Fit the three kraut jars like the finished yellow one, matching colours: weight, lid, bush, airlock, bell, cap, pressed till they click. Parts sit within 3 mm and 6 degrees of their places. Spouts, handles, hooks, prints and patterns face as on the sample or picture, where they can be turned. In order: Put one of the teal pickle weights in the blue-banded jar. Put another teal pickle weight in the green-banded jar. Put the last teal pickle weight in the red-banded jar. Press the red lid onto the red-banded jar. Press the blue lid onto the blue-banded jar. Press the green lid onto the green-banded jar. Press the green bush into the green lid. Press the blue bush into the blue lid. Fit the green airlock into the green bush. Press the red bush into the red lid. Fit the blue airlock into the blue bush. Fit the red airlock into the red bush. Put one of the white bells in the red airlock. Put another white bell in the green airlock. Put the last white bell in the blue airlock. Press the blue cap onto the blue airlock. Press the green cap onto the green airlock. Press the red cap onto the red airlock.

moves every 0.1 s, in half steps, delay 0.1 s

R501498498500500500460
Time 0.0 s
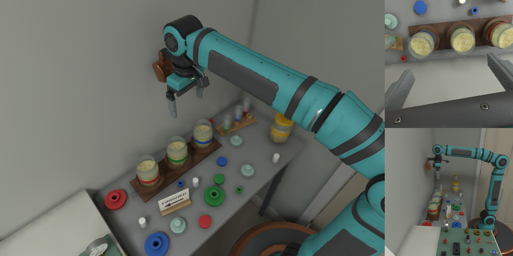C548 R493630392500600500434500425110

R508500497500502500460
R518506495500508500460
R537522490500516500464
R557542486500526500500
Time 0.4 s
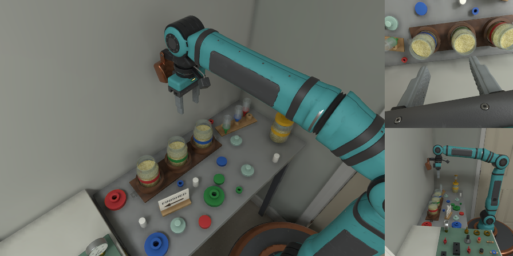C548 R495631392500600500431500428042

R572562481500534500500
R581572481500538500500
R581576479500538500500
R583578480502538501500
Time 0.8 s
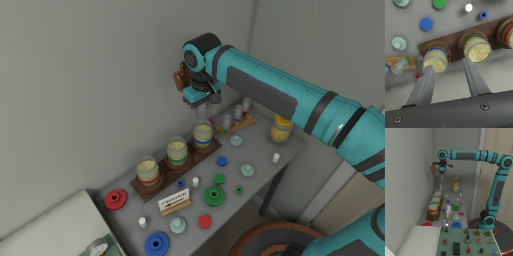C548 R508643389500600499417500444042

R581578479502538501500
R583578480501538498500
R583578480501538498500
R582578482501538498500
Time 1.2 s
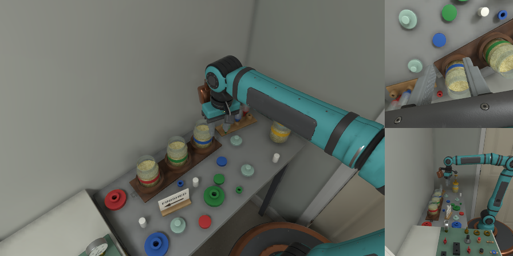C548 R523658385500600500406500465042

R581580479500538500500
R581580479500538500500
R579582480500538500500
R581582481501536498500
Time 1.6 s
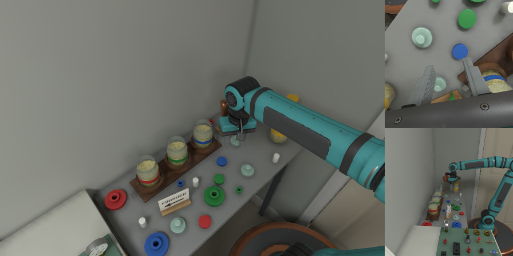C548 R537672382500600500401499488042

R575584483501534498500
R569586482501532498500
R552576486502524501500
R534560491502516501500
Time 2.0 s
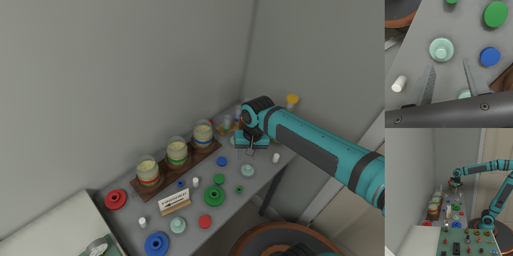C548 R549688379500600500400500508042

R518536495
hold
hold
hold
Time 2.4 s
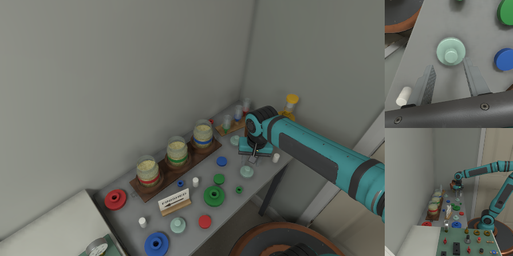C548 R551692379500600500401500511042

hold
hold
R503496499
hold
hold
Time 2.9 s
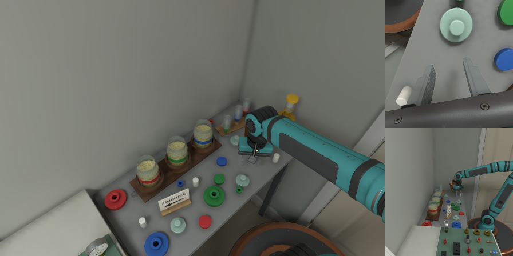C548 R551692379500600500401500511042

hold
R494500489
R484504476
R473510453
R465516441
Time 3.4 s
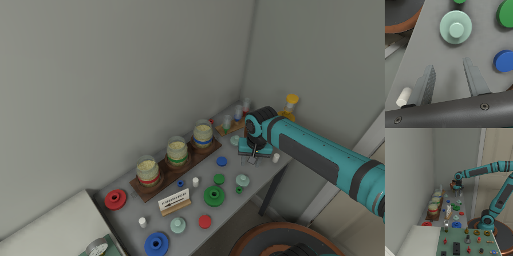C548 R549693376500600500401500511042

R468522444500500500500
R476528459
R487530479
R495528491
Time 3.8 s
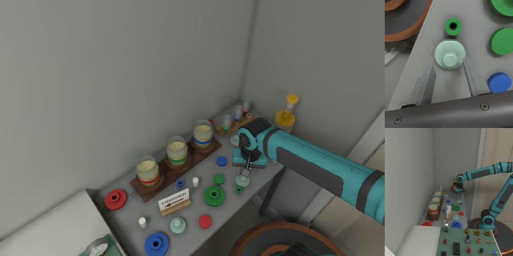C548 R545696368500600501401500511042

R501518498
R503508499
hold
hold
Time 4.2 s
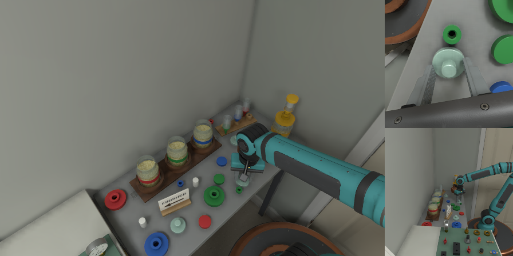C548 R544700367500600500401500511042

R501498498500500500493
hold
R500498500500500500493
R500498500500500500493
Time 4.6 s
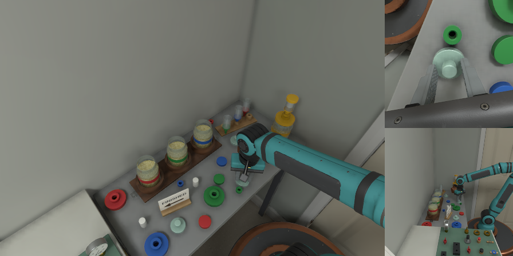C548 R544700367500600500401500511032

R500498500500500500493
R501498498500500500493
R503498499500500500493
R503498499500500500493
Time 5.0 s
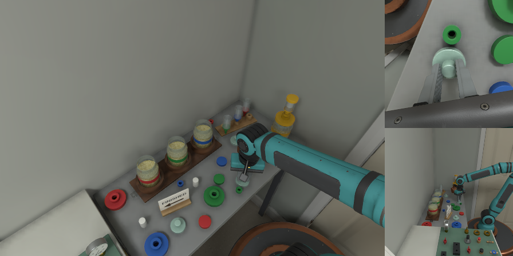C548 R544700367500600500401500511021

hold
R501498498500500500493
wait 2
R500484500500502500500
R497466503500508500500
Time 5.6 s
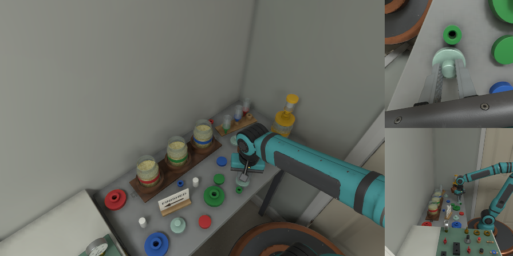C548 R544700367500600500401500511021

R484436511500518500500
R468416519500526500500
R451404531500532500500
R438404541500536500500
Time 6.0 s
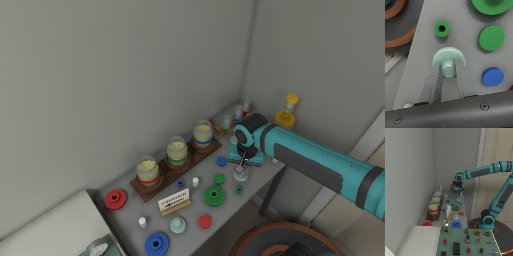C548 R539687370500600500403500525021

R434410552499538502500
R432418560499540502500
R435426570500542500500
R437432575500542500500
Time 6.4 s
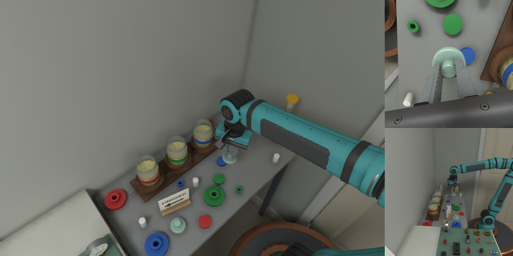C548 R527672380500600500412500547021

R440438581500544500500
R443442584500544500500
R444448589502546501500
R444454589502544501500
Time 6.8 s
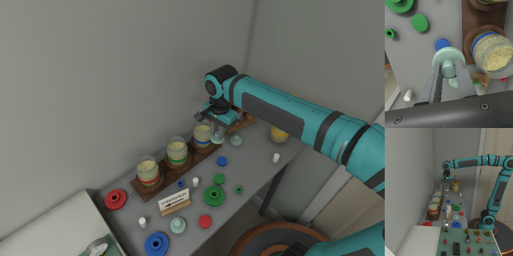C548 R517662395500600500428500569021

R448466584502544501500
R454480576500542500500
R466498553500534500500
R480510531500522500500
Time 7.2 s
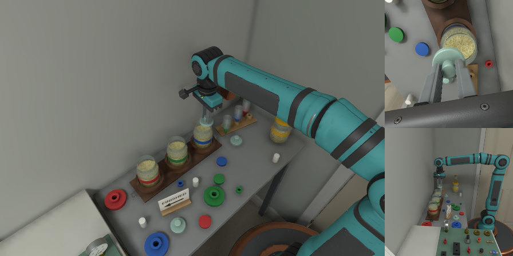C548 R508658409500600500448500585021

R493510512
R498506504502504501500
hold
hold
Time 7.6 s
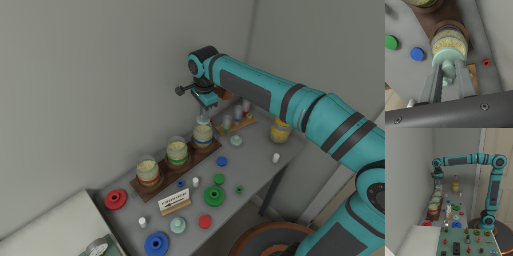C548 R507660411500600500452500588021

hold
R502512496
R501528498
R501544498
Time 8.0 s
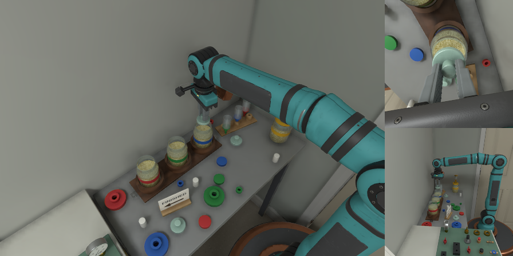C548 R507662411500600500452500588021

R501550498
R501550498
R501548498
R501542498
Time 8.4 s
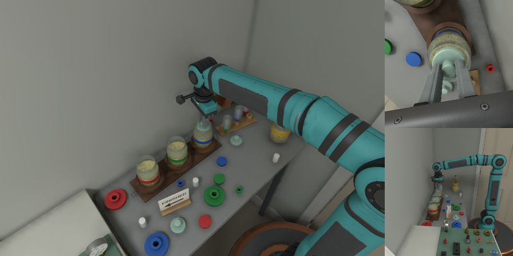C548 R507671411500600500452500588021

R503534499
R503520497
hold
R501500498
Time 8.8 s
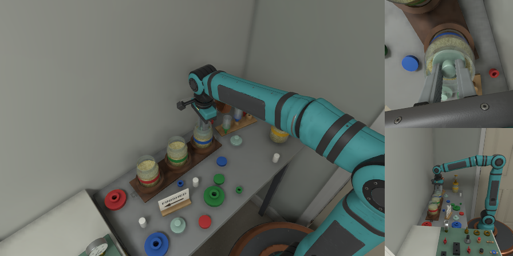C548 R507676411500600500452500588021

hold
hold
R500498500500500500510
R501498498500500500507
hold
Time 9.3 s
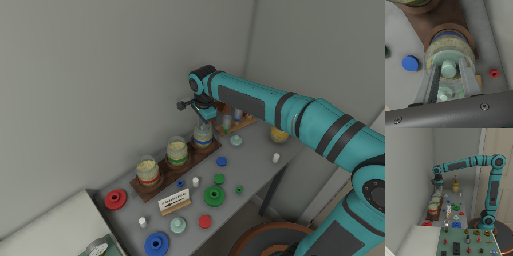C548 R507676411500600500452500588028

hold
R501498498
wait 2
R501482498
R501468498
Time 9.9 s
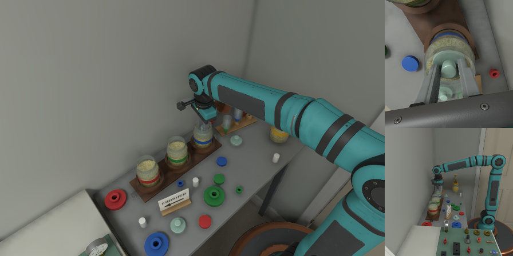C548 R507676411500600500452500588028

R505452498500504500500
R514452498500512500500
R537462495500522500500
R562482492500530500500
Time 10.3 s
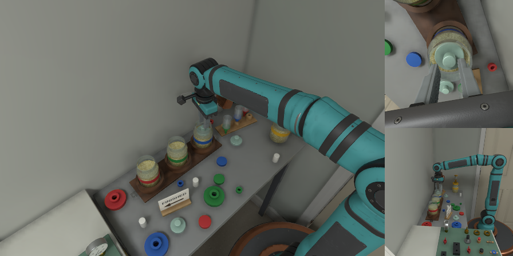C548 R509668411500600500457500590028

R587506490500536500500
R600524491500540500500
R606538498500542500500
R602546506500546500515
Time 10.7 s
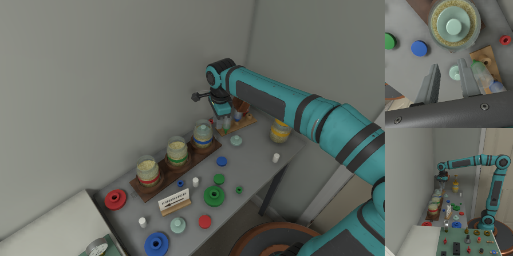C548 R525671410500600500480500598028

R591550521500550500500
R580556531501552498500
R565564535501552498500
R549572532501548498500
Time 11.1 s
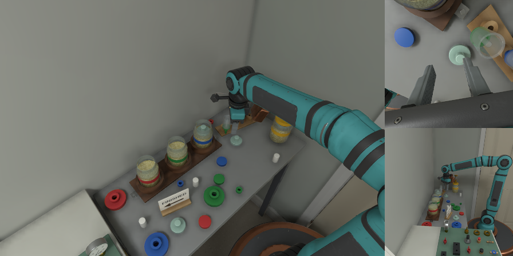C548 R540681414500600500511500599043

R530564522500536500500
R515548511500522500500
R506526501501510498500
R501510498501504498500
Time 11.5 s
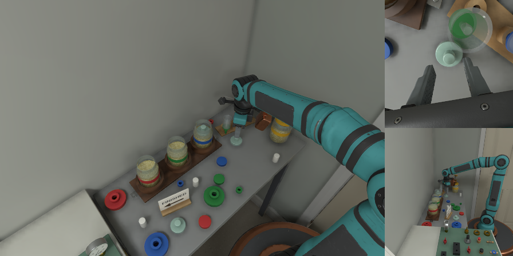C548 R544691417499600500528500596043

hold
hold
hold
R501506498
R501516498
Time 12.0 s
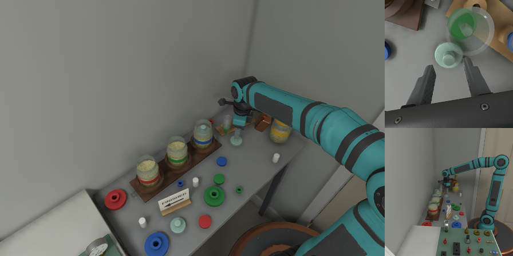C548 R544692417500600500528500596043

R501532498
R499540497
R499536497
R501526498
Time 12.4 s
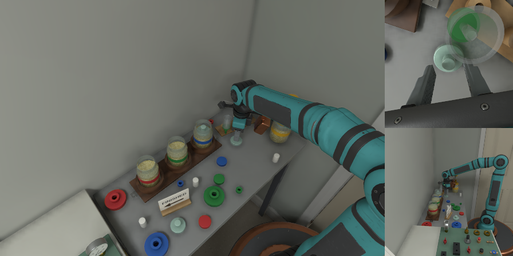C548 R544698417500600500528500596043

R501512498
R501504498
hold
R501498498500500500493
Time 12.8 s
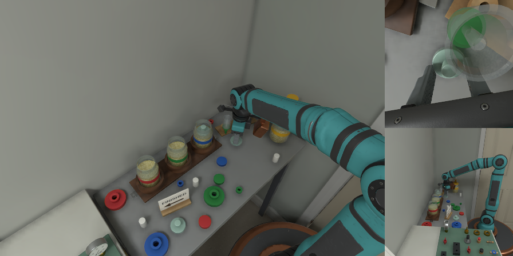C548 R544700417500600500528500596043

hold
hold
R501498498500500500493
hold
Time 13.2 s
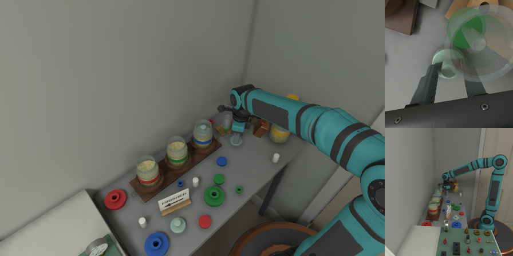C548 R544700417500600500528500596028

R501498498502500501493
hold
R501496498500500500493
R499496497500500500500
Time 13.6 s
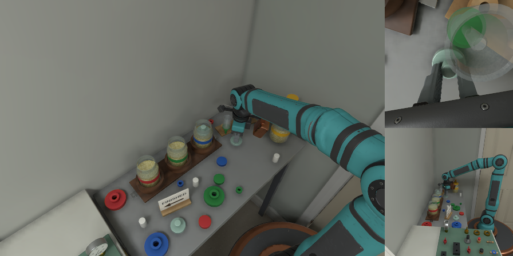C548 R544700417500600500528500596021

hold
hold
R501498498500500500493
hold
